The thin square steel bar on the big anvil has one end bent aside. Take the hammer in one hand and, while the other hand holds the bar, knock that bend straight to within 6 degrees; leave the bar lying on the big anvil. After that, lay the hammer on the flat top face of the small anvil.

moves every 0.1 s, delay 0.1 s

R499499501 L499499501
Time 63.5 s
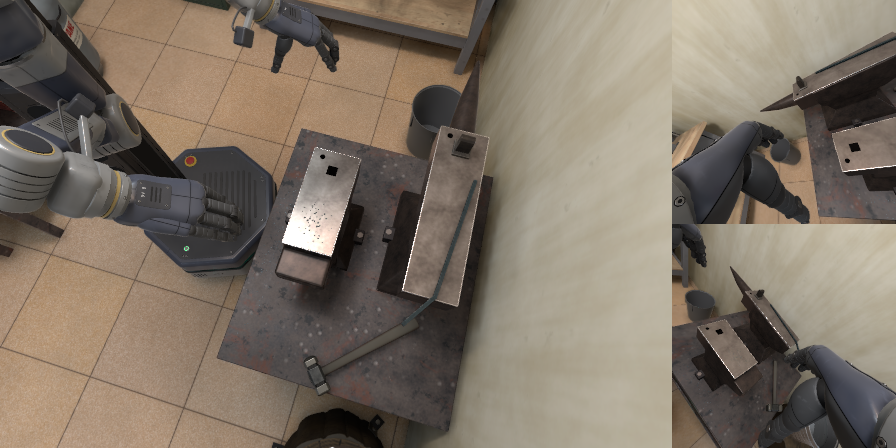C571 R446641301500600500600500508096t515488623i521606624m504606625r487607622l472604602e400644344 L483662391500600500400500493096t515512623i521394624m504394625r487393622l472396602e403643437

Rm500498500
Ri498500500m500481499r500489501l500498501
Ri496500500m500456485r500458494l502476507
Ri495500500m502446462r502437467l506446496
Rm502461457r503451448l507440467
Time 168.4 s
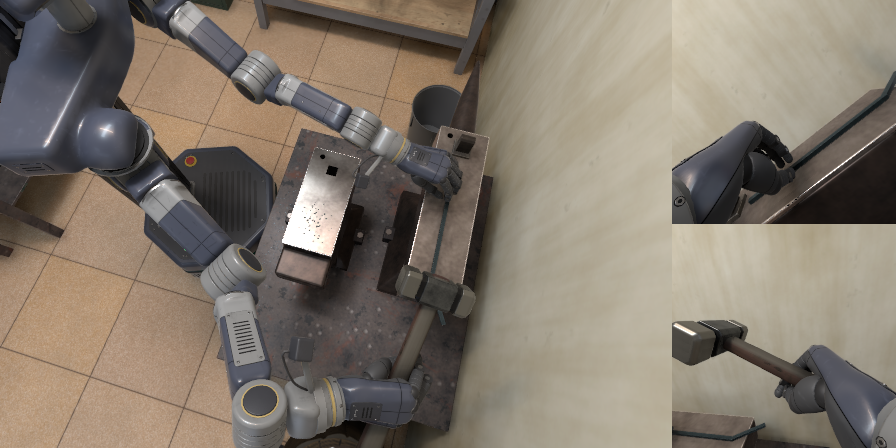C571 R528652251555563555583466455000t510554618i519540618m506542578r490536569l477536563e451678287 L558698336552583477425556534006t515464625i521443626m504443625r488442621l472440609e452687405

L491489504
L490487504
L491488503
L493492503
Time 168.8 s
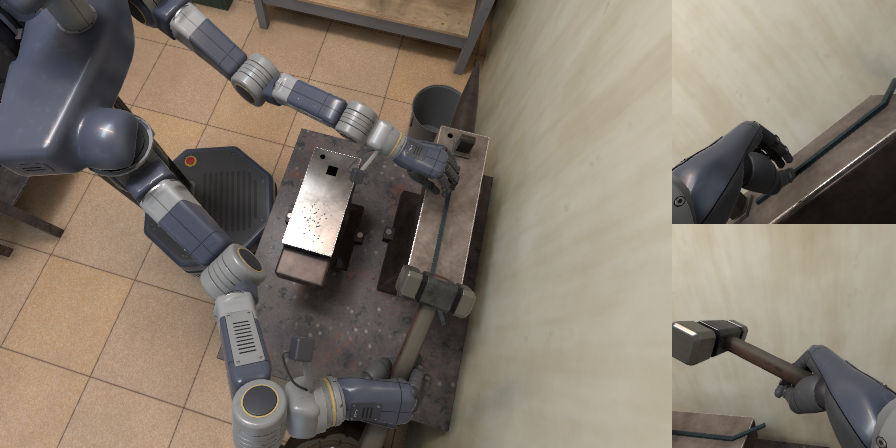C571 R528652251555563555583466455000t510554618i519540618m506542578r490536569l477536563e451678287 L555694336552582477425557534006t515464625i521443626m504443625r488442621l472440609e451689406

hold
hold
L498497502
hold
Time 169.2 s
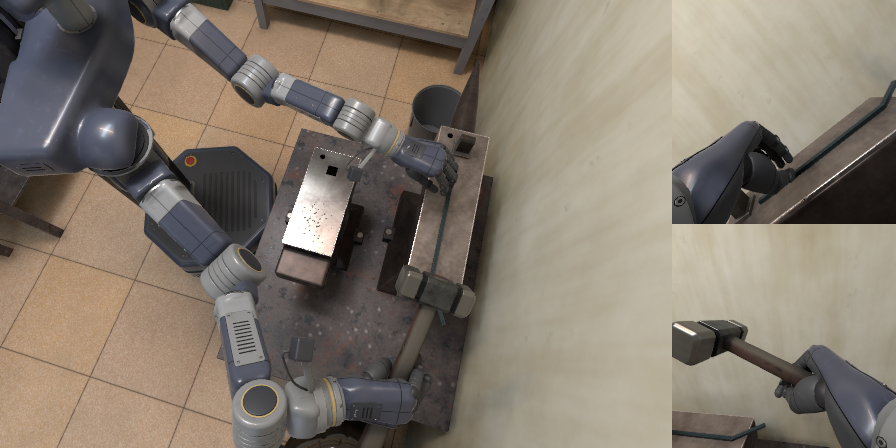C571 R528652251555563555583466455000t510554618i519540618m506542578r490536569l477536563e451678287 L555693337552583477425556534006t515464625i521443626m504443625r488442621l472440609e451690406

hold
hold
hold
L498498501
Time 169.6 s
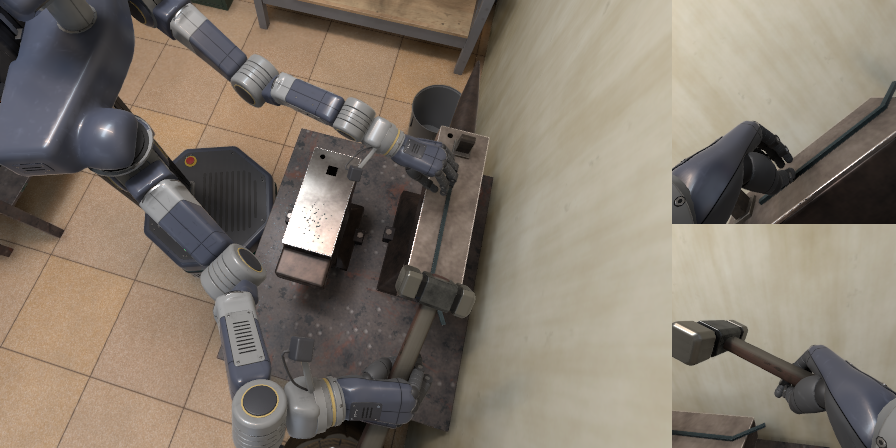C571 R528652251555563555583466455000t510554618i519540618m506542578r490536569l477536563e451678287 L555692337552583477425556534006t515464625i521443626m504443625r488442621l472440609e451690406

hold
hold
L498499502
hold
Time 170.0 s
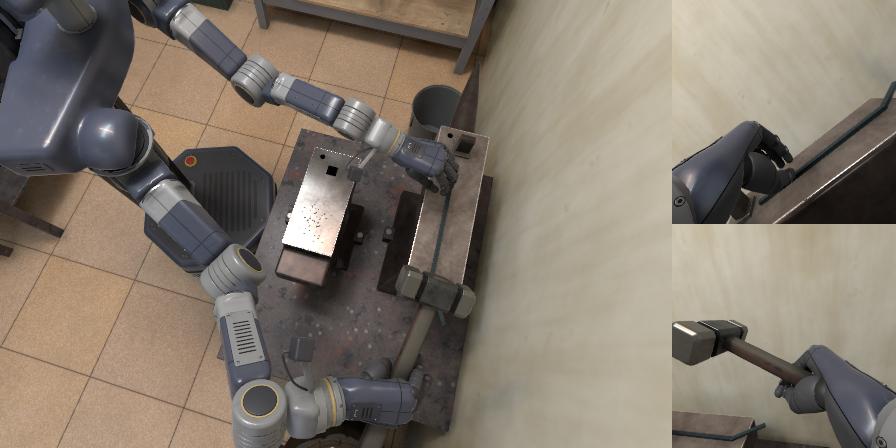C571 R528652251555563555583466455000t510554618i519540618m506542578r490536569l477536563e451678287 L555692336552583477425556534006t515464625i521443626m504443625r488442621l472440609e451690406

Lt500508500i500492500m500492500r500492500l500492500
Lt500517500i500483500m500487500r500484500l500487500
Lt500523500i500480500m500483500r500479500l500479500
Lt500526500i500475500m500474500r500477501l500476499
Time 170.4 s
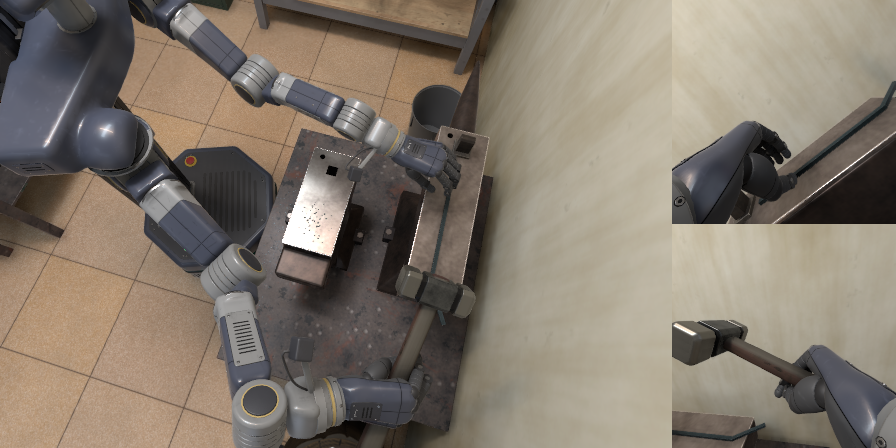C571 R528652251555563555583466455000t510554618i519540618m506542578r490536569l477536563e451678287 L555692336552583477425556534029t515475625i521431626m504433625r487430621l472430609e451690406

Lt500526500i500474500m500471500r500474500l500479497
Lt500521499i500477499m500475501r500477500l501483494
Ri504486491 Lt500516498m500483500l501488495
Rt508522487 Li500493498m500492499r500492499
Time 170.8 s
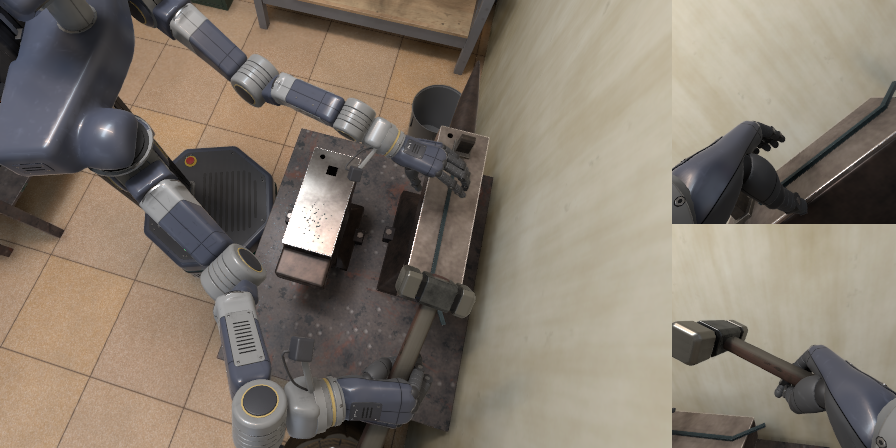C571 R528652251555563555583466455000t510554618i519540618m506542578r490536569l477536563e451678287 L555692336552583477425556534093t515506625i521398625m504399627r487399622l472402605e451690406

Ri505486491 Ll500497498
R497496501 Ll499498499
R498500499501501500500 L498503501500499501500r500499500
R499506496498501500500t509523487i504485490 L498509500500498502500
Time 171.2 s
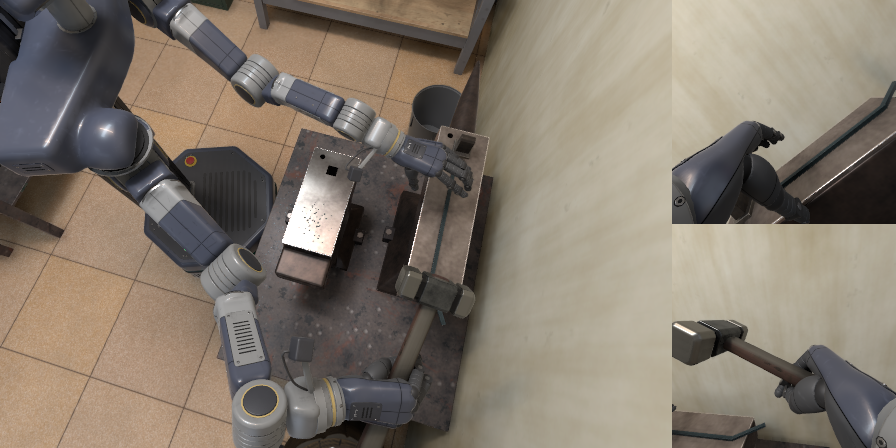C571 R528653251555563555583466455000t509554618i519540618m506542577r490536569l477536563e451678287 L555693337551583477425556534096t515512623i521397625m504394625r487394621l472398603e451690406

R500516492495501500500 L497517498501497502500
R501525488493502501500 L497522498502496503500
R501534484491502502500t510523487i503486490 L497522499501497503500
R502538482489502502500 L497518500500498501500
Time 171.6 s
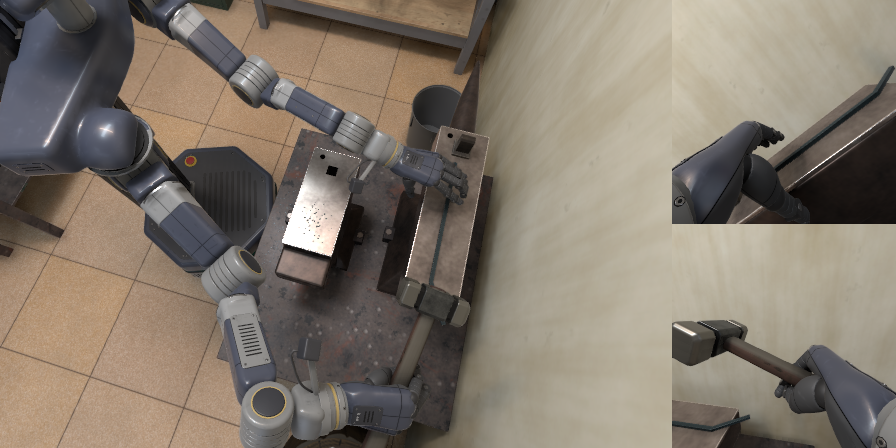C571 R529663246555570545583462458000t509554618i519540618m506542578r490536569l477536563e450682287 L554701335549585481421552531096t515512623i521397625m504394625r487393621l472396602e451689404

R502540482488503501500 L496516501
R503539482488503501500 L495513502
R503540484489502502500 L493507503500500500500
R503541486490502501500 L491502504
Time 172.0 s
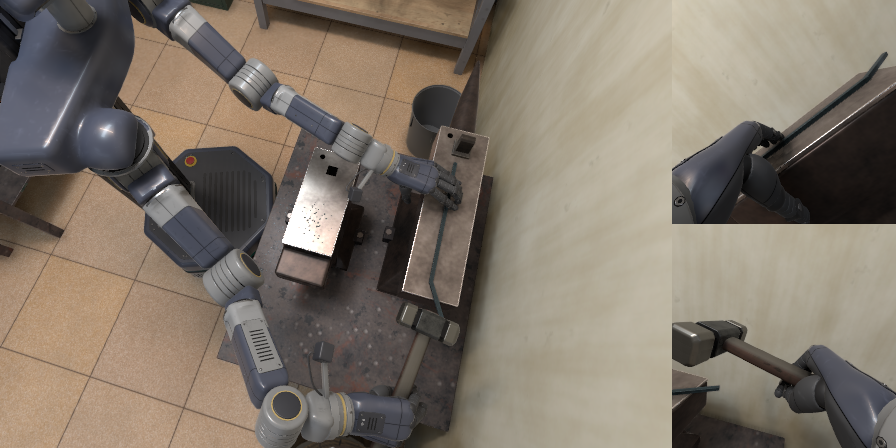C571 R532684237553580527583457464000t509554618i519540618m506542578r490536569l477536563e448691288 L554709335548586482420552530096t515512623i521397625m504394625r487393621l472396602e450692405

R504542489492503500500 L490499505
R505542492494503500500 L489499505
R505543496496503500500 L490499504i500498499
R505542500498502499500 L491499504
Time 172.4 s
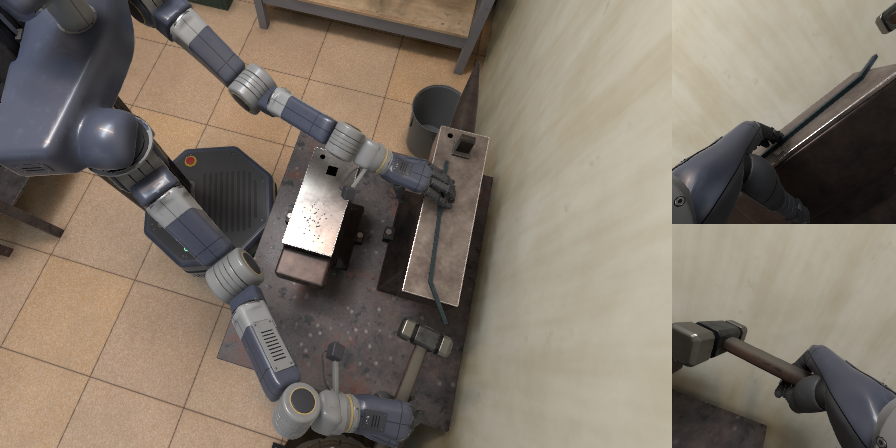C571 R534706231552585511583453469000t510554618i519540618m506542578r490536569l477536563e446699291 L550709336548586482420552530096t515512623i521395625m504394625r487393621l472396602e448698406

R507534506500501499500 L494499503i500497499
R507523512501501499500
R507509519
R507499523503500498500 Li500499500
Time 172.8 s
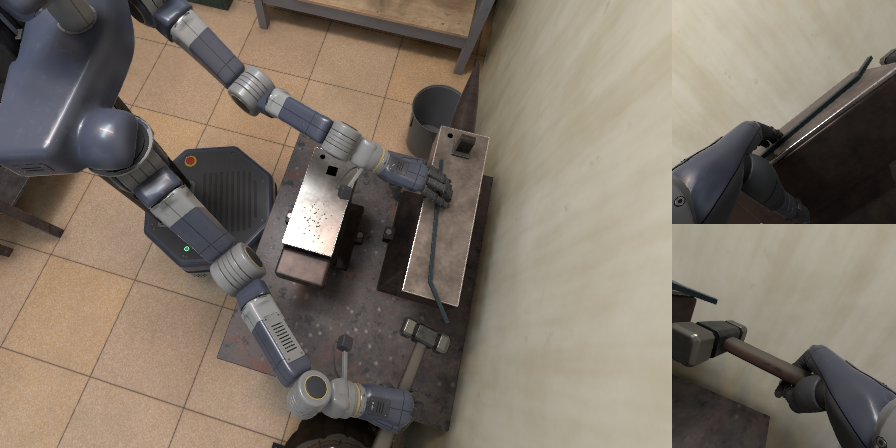C571 R538722234552585506582452470000t510554618i519540618m506542578r490536569l477536563e445707296 L549709337548586482420552530096t515512623i521393624m504393625r487393621l472396602e447700406

R505493521503499498500 Li500501500
R502494515504499499500
R500494508i503487491
hold
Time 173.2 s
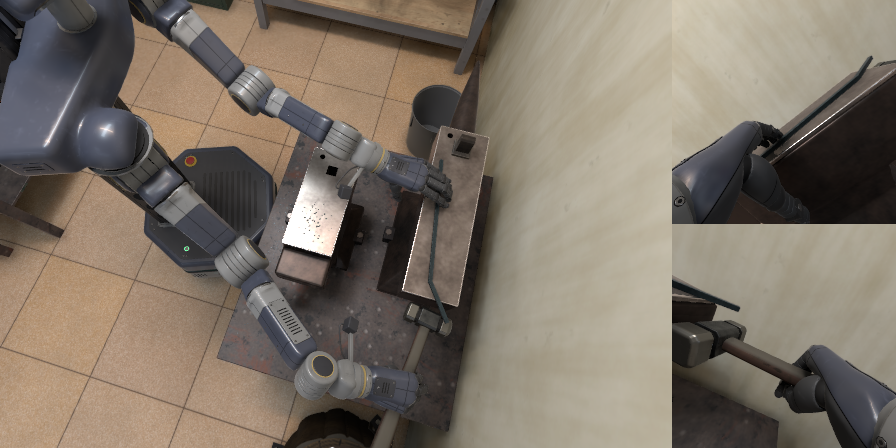C571 R541722241552585506582451471000t510554618i519540618m506542578r490536569l477536563e446712301 L549709337548586482420552530096t515512623i521394624m504393625r487393621l472396602e447700406

hold
Rt510523486 L498498502
hold
hold
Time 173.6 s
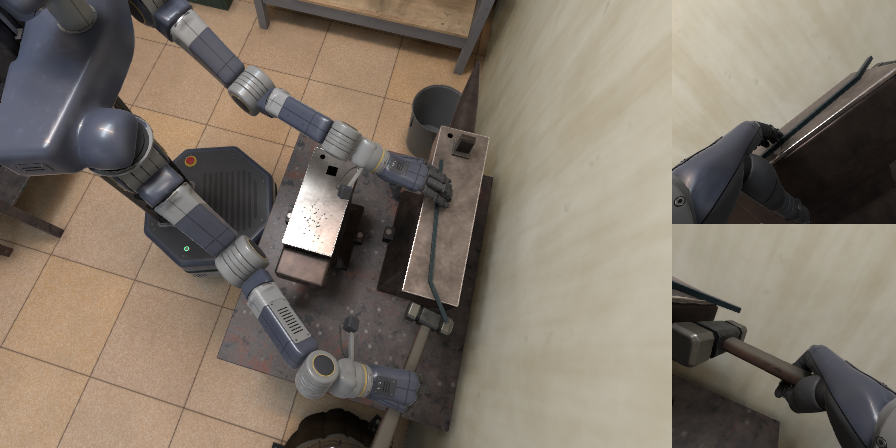C571 R541722241552585506582451471000t510554618i519540618m506542578r490536569l477536563e446712302 L549709337548586482420552530096t515512623i521394624m504393625r487393621l472396602e447700406

hold
hold
hold
hold
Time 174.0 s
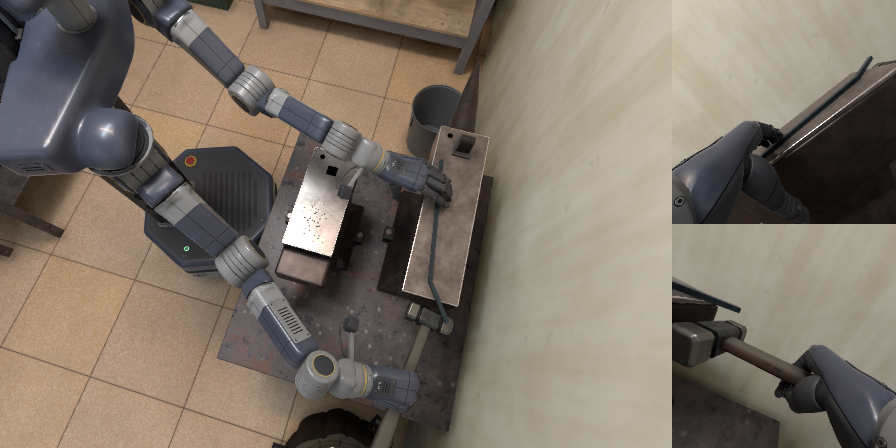C571 R541722241552585506582451471000t510554618i519540618m506542578r490536569l477536563e446712302 L549709337548586482420552530096t515512623i521394624m504393625r487393621l472396602e447700406

Lm501501500
hold
Rt509523486
Lm500501501
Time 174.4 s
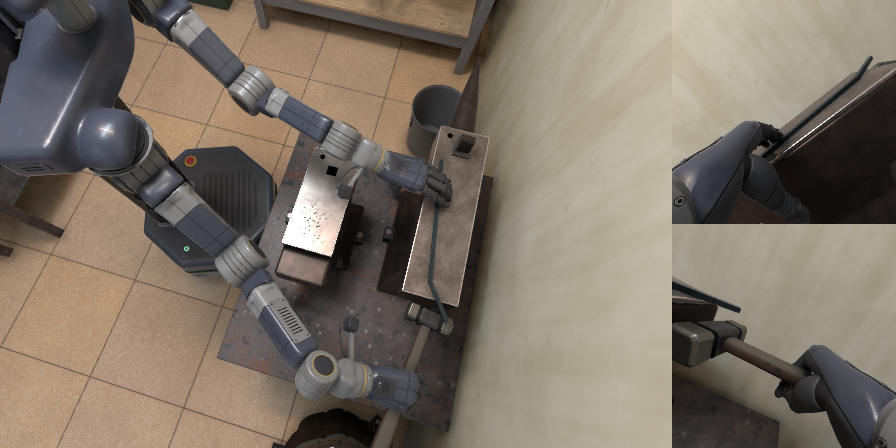C571 R541722241552585506582451471000t510554618i519540618m506542578r490536569l477536563e446712302 L549709337548586482420552530096t515512623i521394624m505394625r487393621l472396602e447700406

hold
hold
L498494501
L499489501
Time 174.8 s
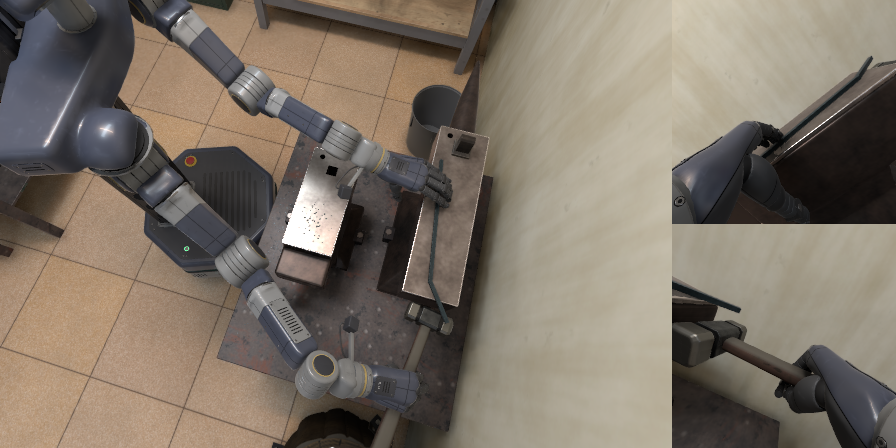C571 R541722241552585506582451471000t509554618i519540618m506542578r490536569l477536563e446712302 L549709337548586482420552530096t515512623i521394624m504394626r487393621l472396602e447700406

L500483501
R498494501 L502479501500499501500t500490502i500508502m500503500r500505500l500503502
R500493501504498499500 L505477501501497502500t500482502i500517502m500511500r500513500l501509505
R502492501505497500500 L507478501501496503500i500515501m500510499r500513500
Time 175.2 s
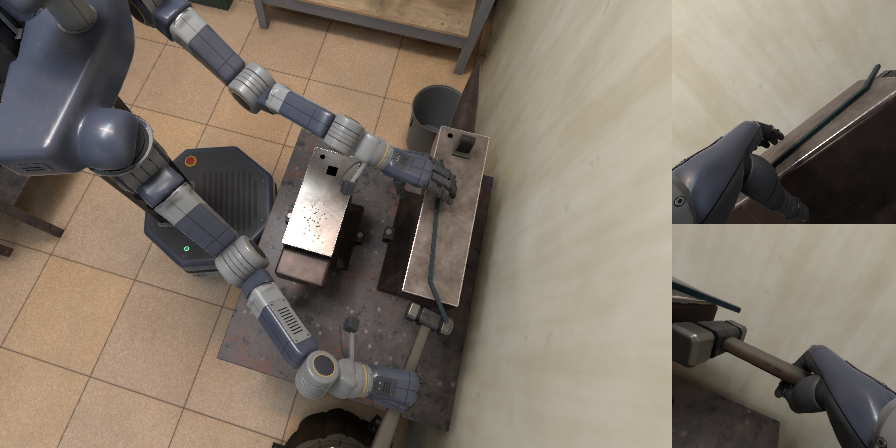C571 R542722241552585506583451471000t509554618i519540618m506542578r490536569l477536563e446712302 L550702336547586483419550529094t515507624i521399625m504397626r487397621l472398603e448696405

R503492501506495500500 L506483502501497503500t500489500i500511500m500510499r500512500l501509504
R505492502506494500500 L504488502500498502500t500490500i500511500m500511500r500513500l500508503
R505491502506493500500 L501493502t500489500i500511500m500512500r500512500l500509502
R505490502506493500500 Lt500489500i500511500m500512500r500512500l500512501
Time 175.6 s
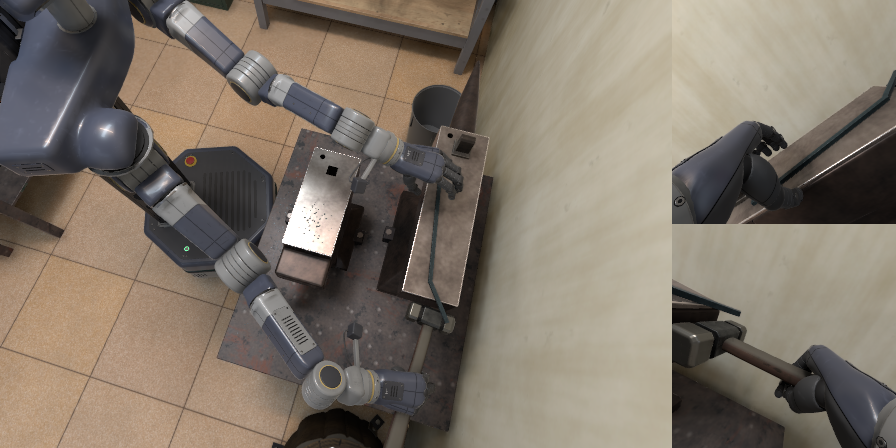C571 R545721242550586513586454477000t509554618i519540618m506542578r490536569l477536563e448706298 L553696336545588486416547526060t515490625i521417626m505412625r487415621l472410609e451683402

R503488502505495500500 Lt500491500i500512500m499512500r500512500l500512500
R501486503505496500500i503487492 Lt500491500i500513500m499512500r500512500l500510500
R498484502 Lt500490500i500513500m500512500r500512500l500511500
R495483502 Lt500489500i500512500m500512500r500512500l500511500
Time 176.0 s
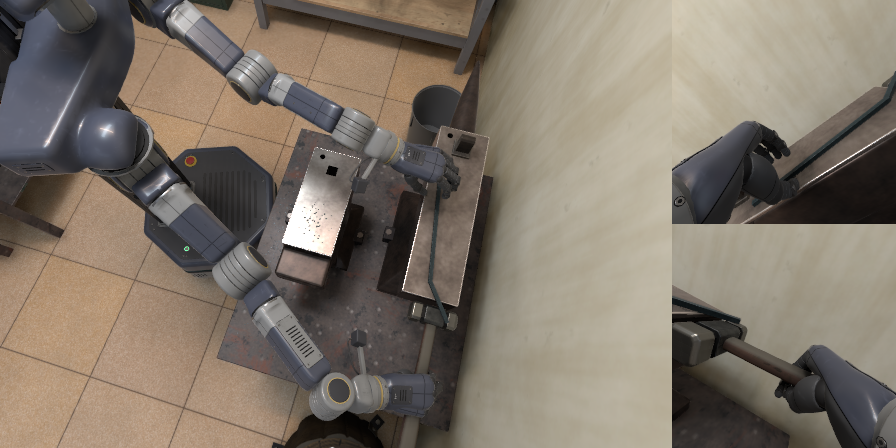C571 R547719242547586518588455483000t509554618i519540618m506542578r490536569l477536563e450696293 L553696336545588486416547526032t515478625i521433626m504428625r487430622l473425609e451683402

R493484503i503486490 Lt500488500i500507500m500512500r500507500l500511500
R492486504 Lt500495498i500504498m500502499r500506500l500509500
R491487504 Lt502483494i500510496m500505498
R490487504i502487492 Lt500496499i500503500m500502500
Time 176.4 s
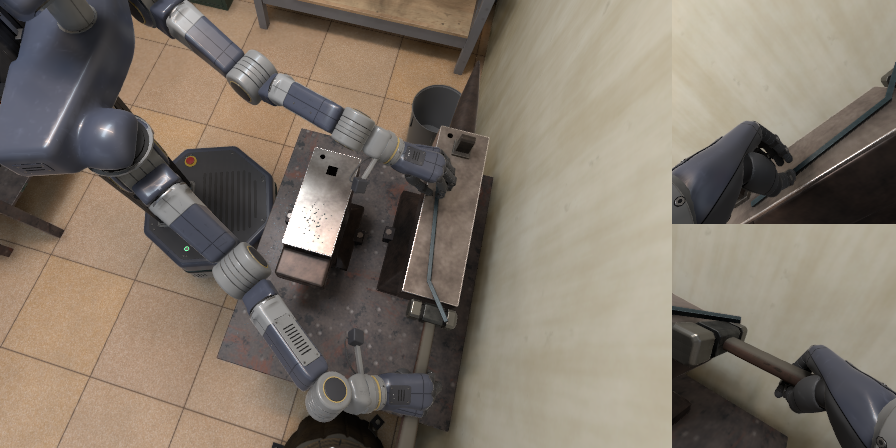C571 R545715242547586518588455483000t509554618i519540618m506542578r490536569l477536563e450697294 L553696336545588486416547526010t515465624i521443625m504438625r487441622l472439610e451683402

R489487504 Lt501487496i500506498m500505499
R489489504i503487491 Lt502479491i499511496m501507498
R488489504 Lt499505502i500496501m500501501
R488490504 Lt500506502i500498500m500498501
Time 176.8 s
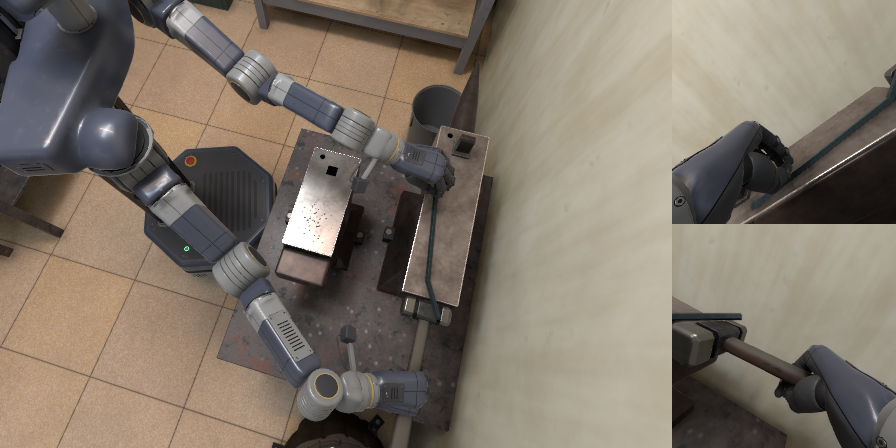C571 R541712244548586518588455483000t510554618i519540618m506542578r490536569l477536563e449701295 L553696336545588486416547526000t515454621i521446624m504445623r487442622l472440610e451683402

R488491504 Lt500509503i500497501m500498501
R488491504
R489491504
R490491503
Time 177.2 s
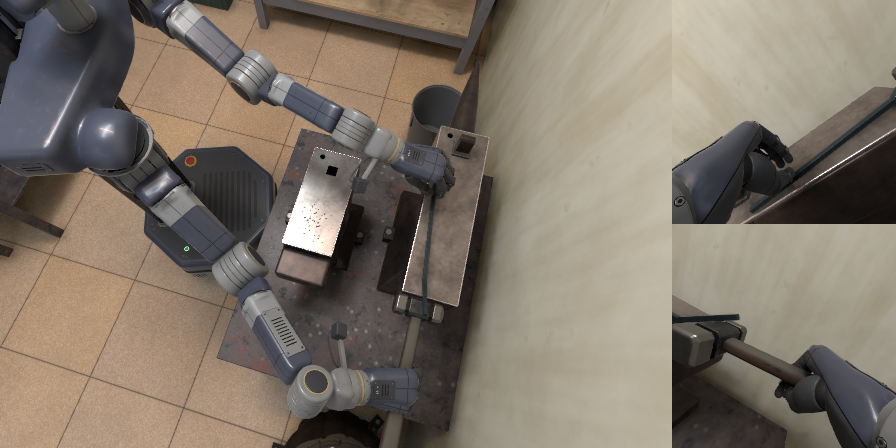C571 R537711245548586518588455483000t509554618i519539618m506542578r490536569l477536563e447704296 L553696336545588486416547526005t515463624i521443626m504443625r487442622l472440610e451683402

hold
hold
Ri502488492
hold
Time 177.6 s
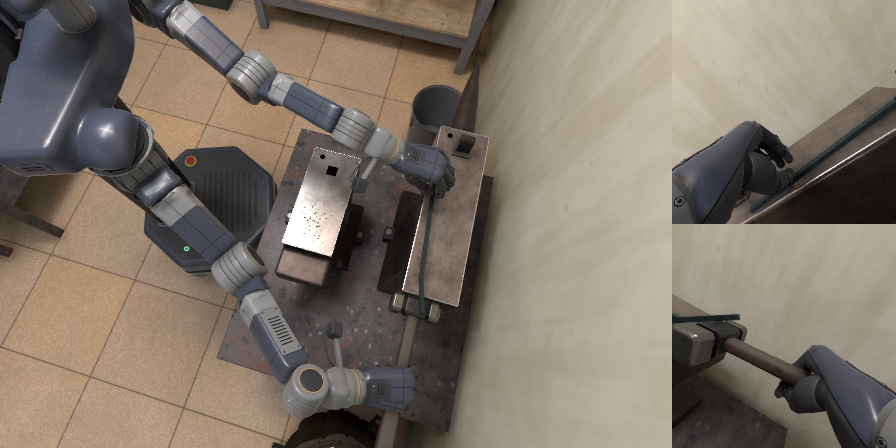C571 R536710245547586518588455483000t509554618i519540618m506542578r490536569l477536563e446706296 L553696336545588486416547526006t515464624i521443626m504443625r487442622l472440610e451683402

Ri503488492
hold
R497494502
hold
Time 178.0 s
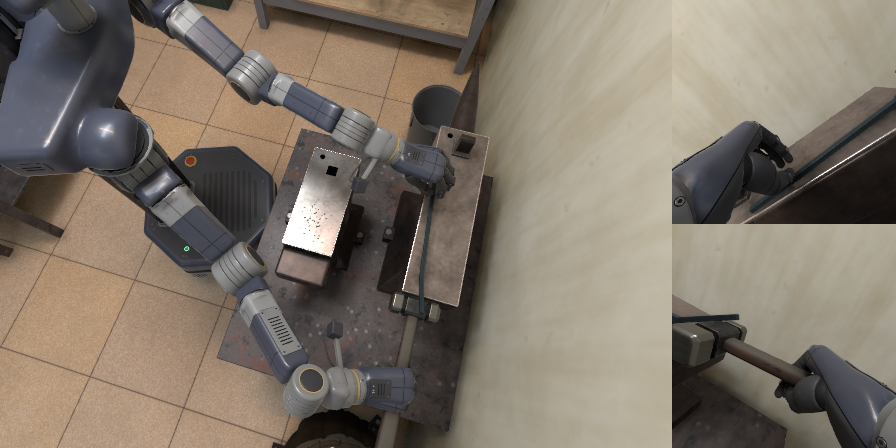C571 R536710245547586518588455483000t509554618i519540618m506542578r490536569l477536563e446706296 L553696336545588486416547526006t515464624i521443626m504443625r487442622l472440610e451683402

hold
hold
hold
hold
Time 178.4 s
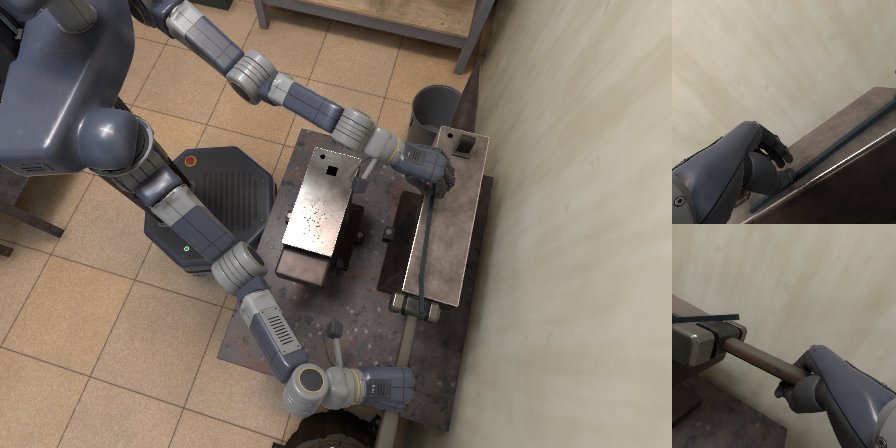C571 R536710245547586518588455483000t509554618i519540618m506542578r490536569l477536563e446706296 L553696336545588486416547526006t515464624i521443626m504443625r487442622l472440610e451683402

hold
hold
hold
L497498503
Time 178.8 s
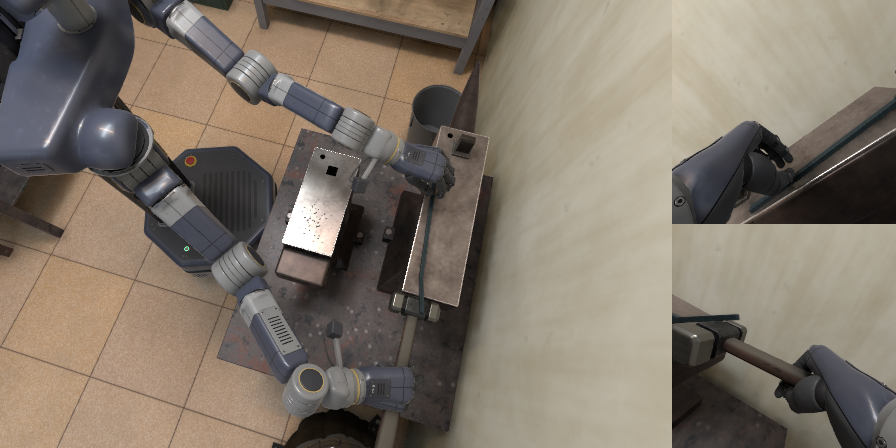C571 R536710245547586518588455483000t509554618i519540618m506542578r490536569l477536563e446706296 L553696336545588486416547526006t515464624i521443626m504443625r487442622l472440610e451683402

hold
L497499503
hold
hold
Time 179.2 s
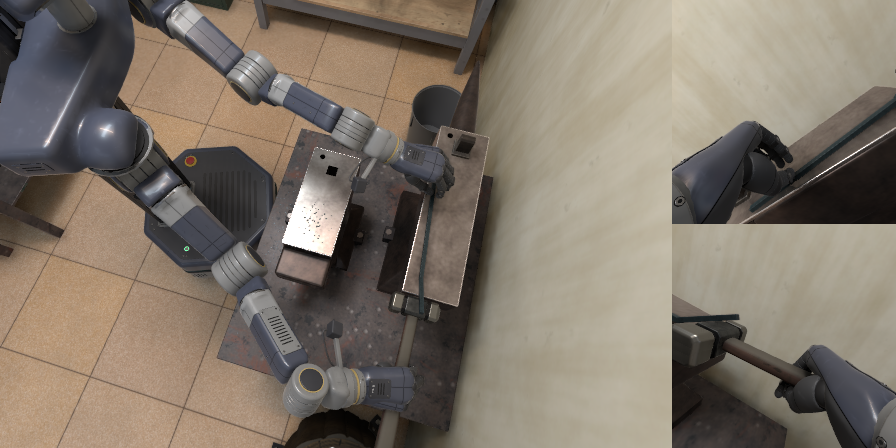C571 R536710245547586518588455483000t509554618i519540618m506542578r490536569l477536563e446706296 L553696336545588486416547526006t515464624i521443626m504443625r487442622l472440610e451683402

R500494500
R503495499
R502498499
R500501500
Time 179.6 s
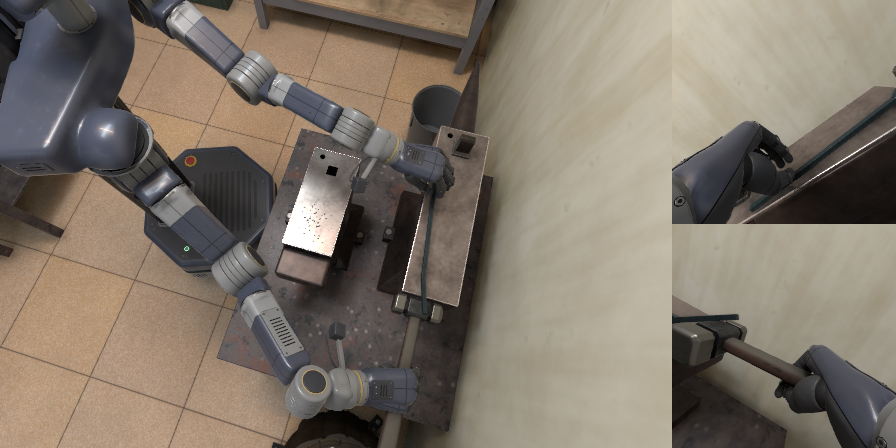C571 R537710245548586518588455483000t509554618i519540618m506542578r490536569l477536563e447705296 L553696337545588486416547526006t515464624i521443626m504443625r487442622l472440610e451683402

R498501498
R496500495t509524486
R493498488
R492493482
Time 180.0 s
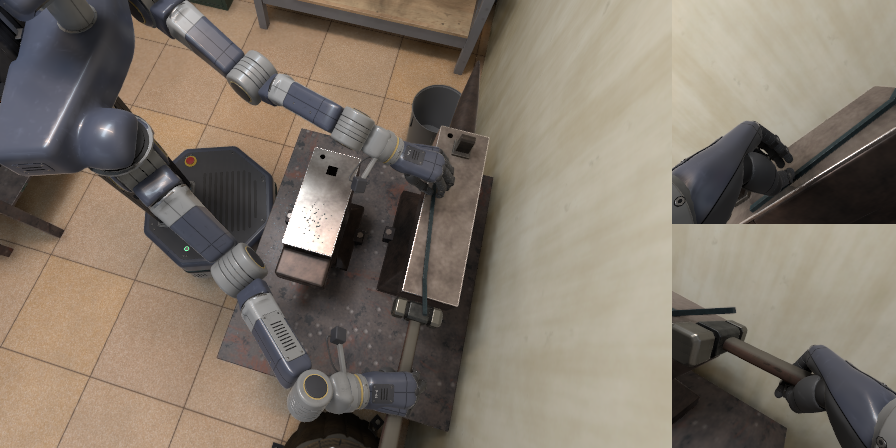C571 R537713242547586518588455483000t509554618i519540618m506542578r490536569l477536563e447704295 L553696337545588486416547526006t515464624i521443626m504443625r487442622l472440610e451683402

R490486477t509524485
R490478477
R492464485
R495451496504500499500
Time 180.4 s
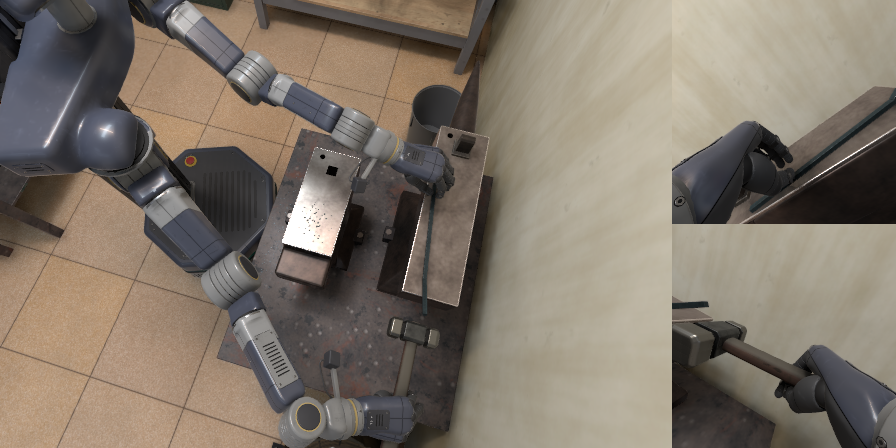C571 R534709232547586518588455483000t509554618i519540618m506542578r490536569l477536563e445695288 L553696336545588486416547526006t515464624i521443626m504443625r487442622l472440610e451683402

R496446504506500499500
R496446508508500499500
R495447511511500498500i502489493
R494449516515499497500
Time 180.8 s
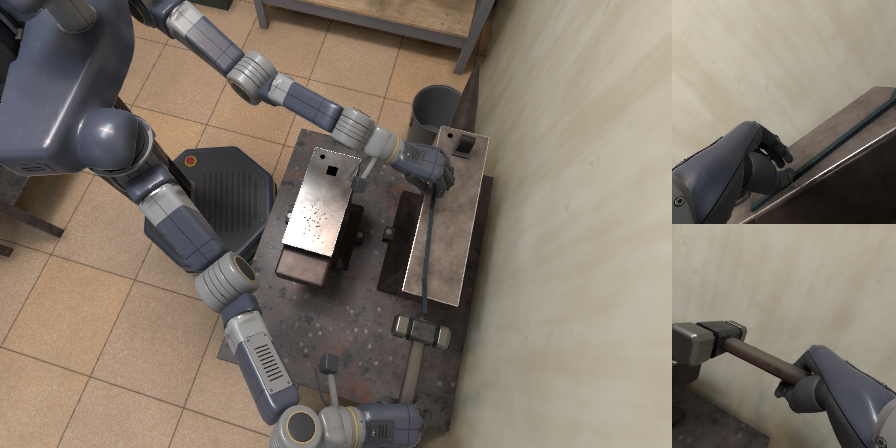C571 R534688233548585522587455481000t509554618i519540618m506542578r490536569l477536563e446684285 L553696337545588486416547526006t515464624i521443626m504443625r487442622l472440610e451684402

R493451520518499496500m501500495
R493452522520499496500
R494454523521499496500
R494456522521499496500
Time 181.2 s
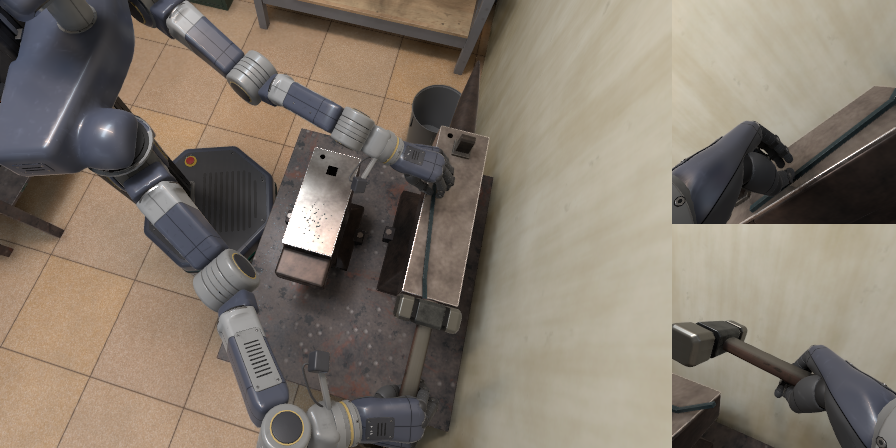C571 R532668242552575540586456473000t510554618i519540618m506542578r490536569l477536563e448678285 L553696336545588486416547526006t515464624i521443626m504443625r487442622l472440610e451683402

R494460519519499497500
R494466517516499498500
R495475513512499498500
R496483508509499498500
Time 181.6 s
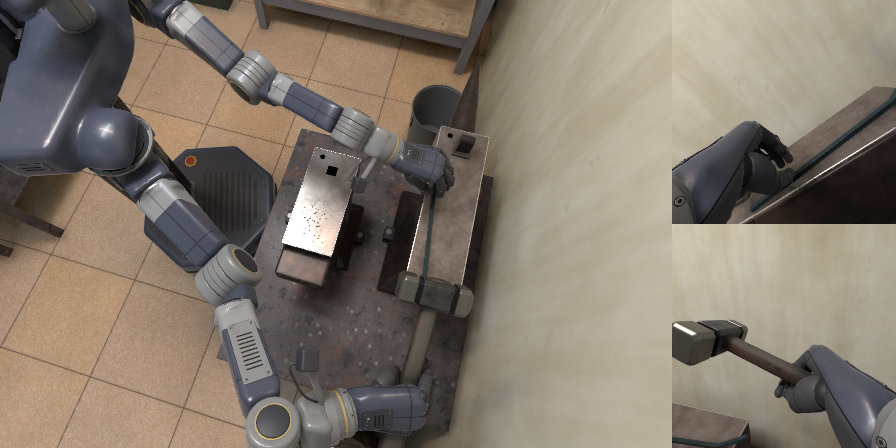C571 R531653250554563556584459465000t510554618i519540618m506542578r490536569l477536563e450674286 L553696336545588486416547526006t515464624i521443626m504443625r487442622l472440610e451683402

R497490504
R497494502
R496493501504500500500
hold
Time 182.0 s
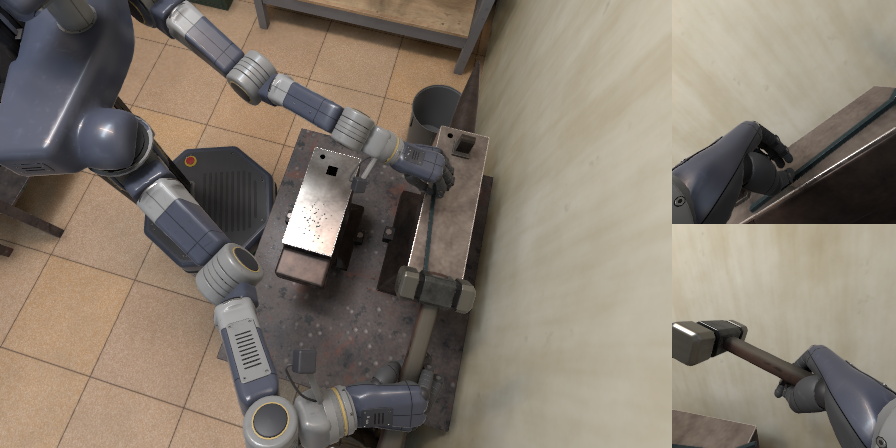C571 R531651251554560559584460464000t510554618i519540618m506542578r490536569l477536563e450673286 L553696336545588486416547526006t515464624i521443626m504443625r487442622l472440610e451683402

hold
R497496502503500500500
hold
L498500502500499500500
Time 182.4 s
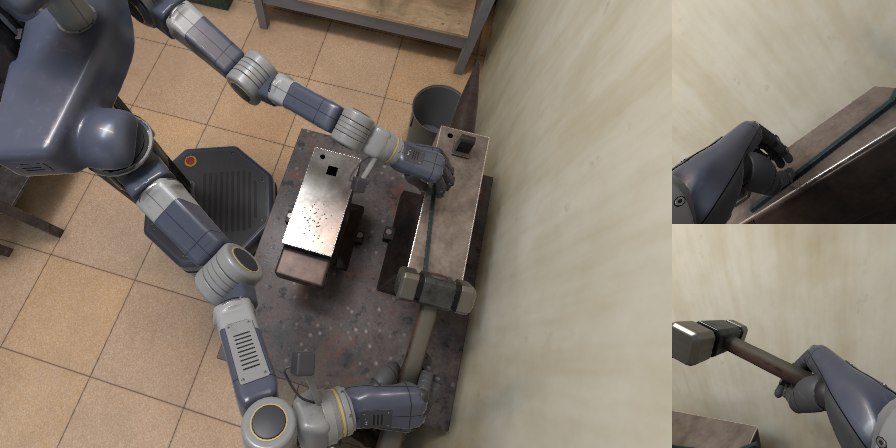C571 R531650251554559560584461463000t510554618i519540618m506542578r490536569l477536563e450673286 L553696336545588486416547526006t515464624i521443626m504443625r487442622l472440610e451683402

L497503502500498500500
R497495501503500500500 L496506502500498500500
L497509502500498500500
L497509502500498499500
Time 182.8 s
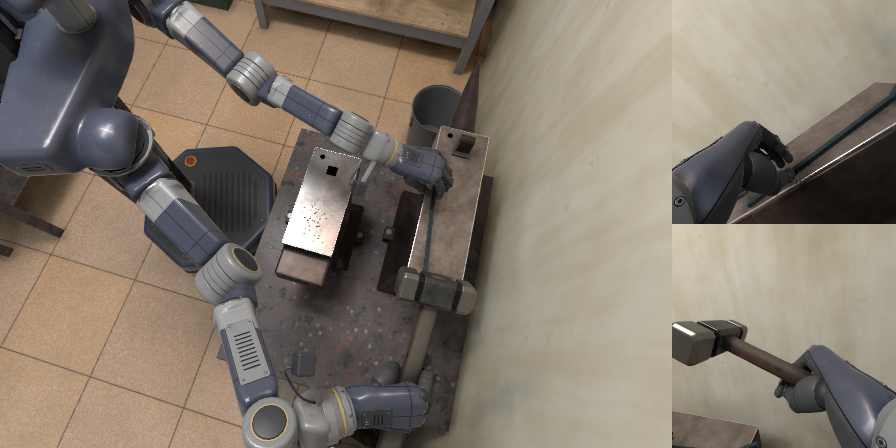C571 R531650251554558561584461463000t510554618i519540618m506542578r490536569l477536563e450673286 L553698337545589487415546524006t515464624i521443626m504443625r487442622l472440610e450684402

L497509502500498499500
L497510502
L498512502
L499512502t501501502i500505500m500503501r500504500l500505500
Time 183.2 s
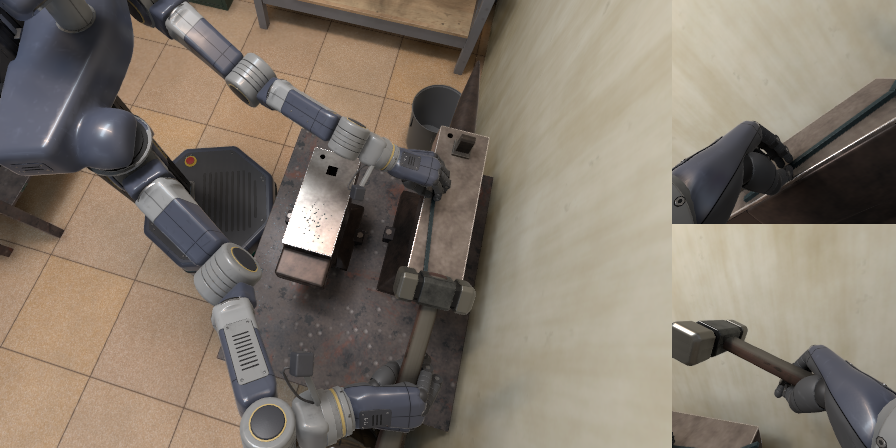C571 R530650251554558561584461463000t510554618i519540618m506542578r490536569l477536563e450673286 L553700336546588488415548522001t515459622i521443626m504443625r487442622l472440610e450685402

Lt501506502i500506500m500499500r500505500l500506500
L499511503t501501500i500504498m500501499r500506500
Lt501499499i499504498m500501499
Li499503498r500501499
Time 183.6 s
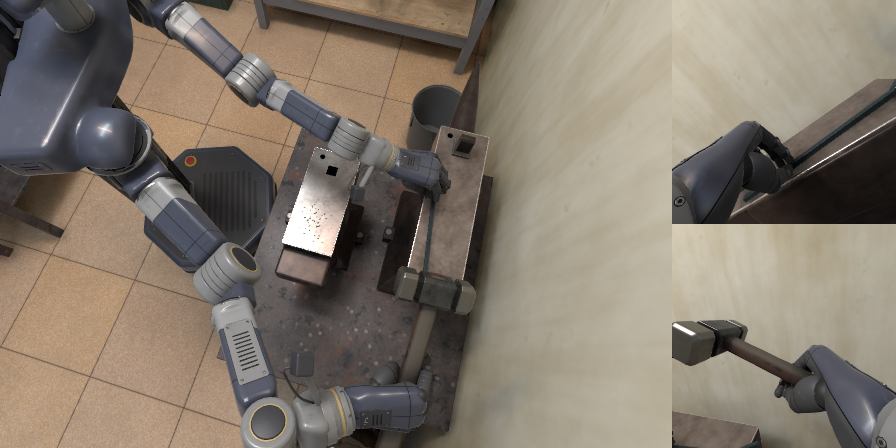C571 R530650251554558561584461463000t510554618i519540618m506542578r490536569l477536563e450673286 L553700336547587488416549522000t515458622i521445626m504443625r487447622l472446610e450685402

L498512503r500502499
hold
hold
R499500506503501501500e499507500
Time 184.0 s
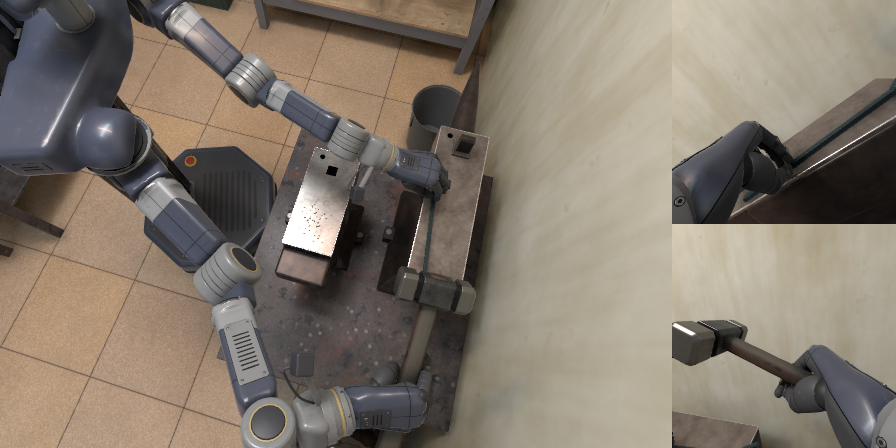C571 R530650251554558561584461463000t510554618i519540618m506542578r490536569l477536563e450673286 L553701336547587488416549523000t515458622i521444625m504443625r487446622l472446610e450686402

R502514508500502502500
R520562491484501503500
R535610472468500504500
R523625477464500506500 Lt501500500i500504498r501502499l500501500
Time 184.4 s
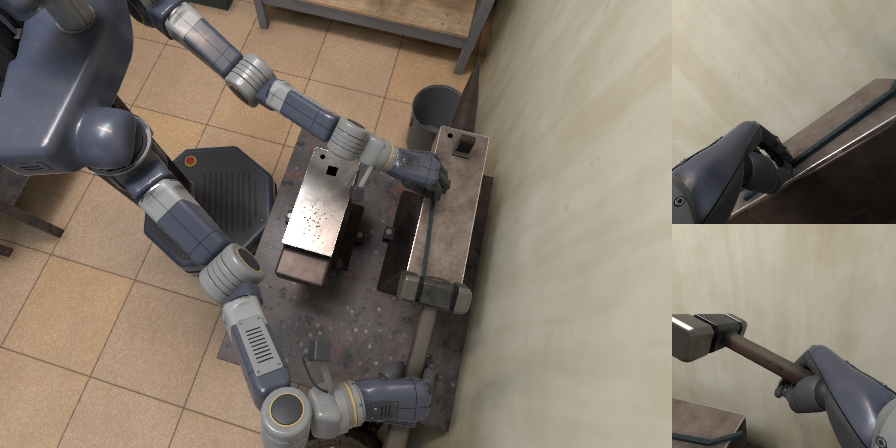C571 R536669248553570548585457469000t509555618i519540618m506543577r490536568l477536563e450680287 L552701336547587488416549523000t515457622i521444626m504443625r487446622l472446610e450686402

R502610495466501505500t510521488i503486491m500500496
R491592506469500502500i503485490 Li500504499
R494539506486499501500 Lr500501500
R503467503511498501500m500499497r500501496l501503493
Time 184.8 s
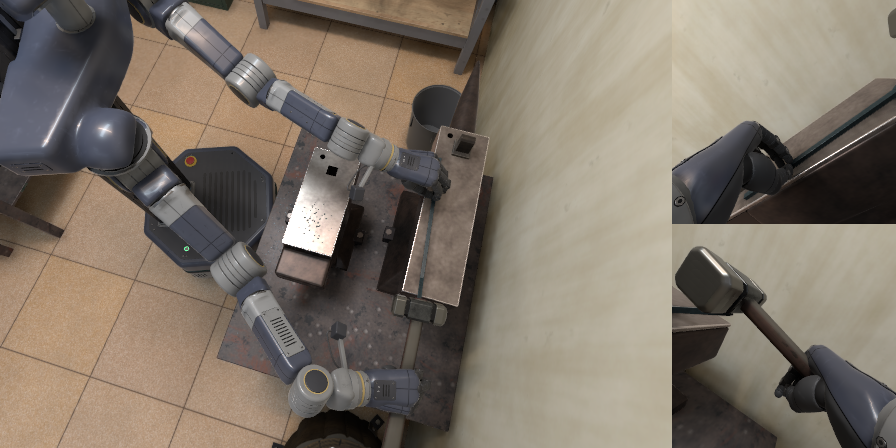C571 R538712243551585511586450488000t509555618i519540618m506544575r491536567l480534567e447705296 L552700337548587488416549522000t515458622i521445625m504443624r487447621l472447610e450686402

R510417499525499499500i503487491r499501496 Lt500499500
R495375508536501496500m501499494l501503495 L501513503
R466351529545500495500
R461381531538500497500
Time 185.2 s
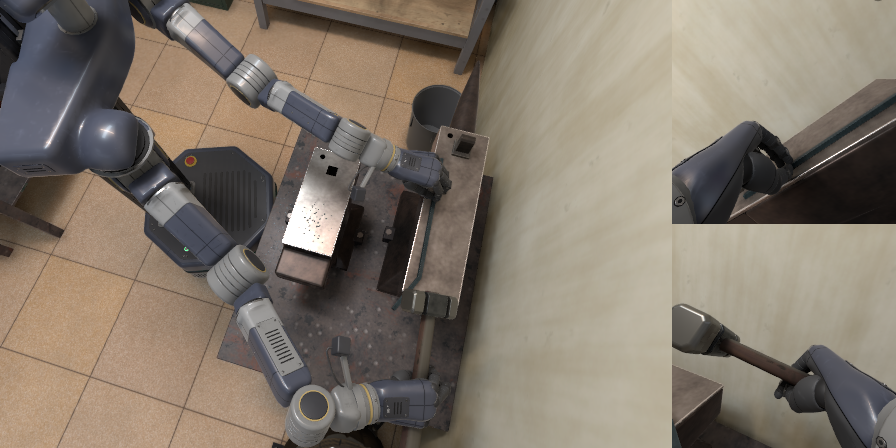C571 R538676247553573543585455471000t509555618i520538617m505545582r490534568l477536564e451687289 L553700336547587487416549522000t515458622i521447625m504444625r487446622l472447610e450686402

R479442516520499499500t509519489i502491494
R495489503t507511496i501498498 Lt500499500
R501501500t507506499i501502500r500502494 Lt500498499m500503499
Rt506501501i501506502 Lt500499500m500501500
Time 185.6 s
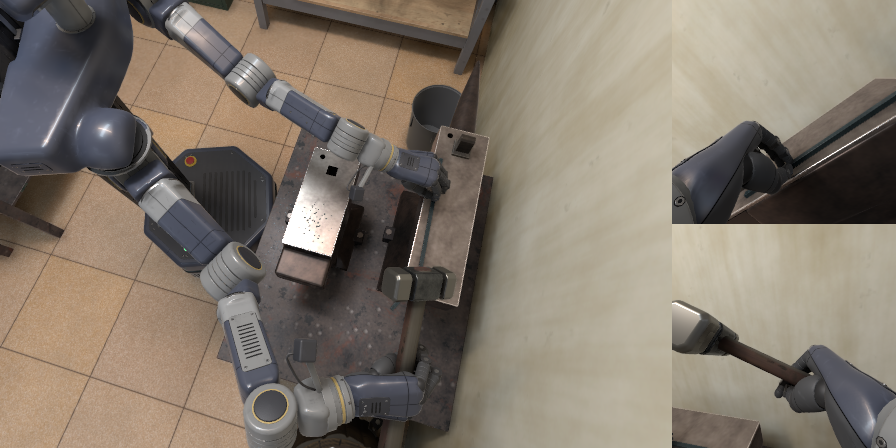C571 R531654254554560559584462462000t509554619i519540617m506545581r490534567l476536564e451678288 L553701336547587488416549522000t515457622i521447625m504444624r487447621l472447610e450686402

R497493502t506503500i501504502
Rt504505498i501501500 Lm500501500
Rt504507497i502498499
Rt504508496i502497498
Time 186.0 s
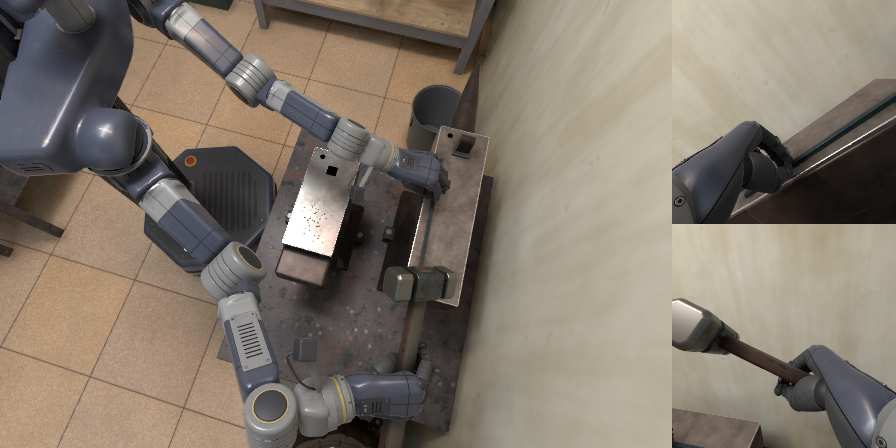C571 R531653254554560559584461462000t511554619i521542618m506545581r490534566l477536564e451678288 L553701336547587488416549522000t515457622i521447625m504443625r487447622l472447610e450686402

Rt503506498i501501501
Rt502505498i500502502
R500499501501501501500t502504499i500503502
R501504501499501503500t502507497i500499499
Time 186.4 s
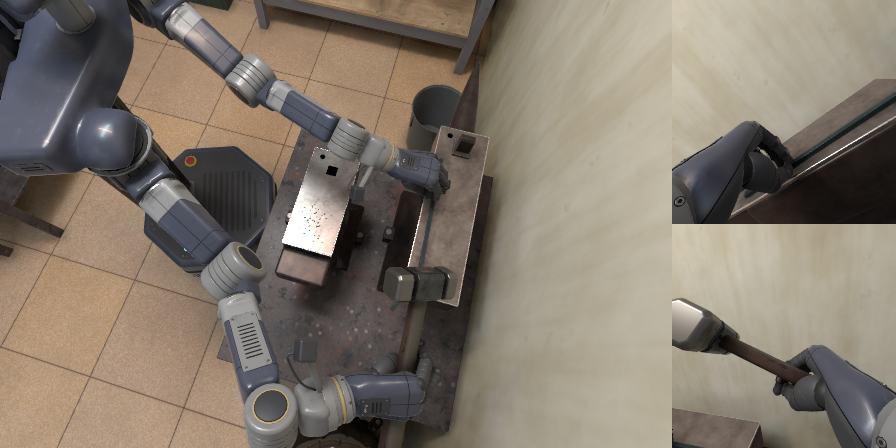C571 R531653254554560559584461462000t512555619i522542619m506545580r490534566l477536563e451678288 L553701336547587488416549522000t515457622i521447625m504443625r487447622l472447610e450686402

R504511502495501505500t502506497
R506516503492502506500t502507496i501498499
R507521503489502507500t501504498i500502501
R508524503488503508500
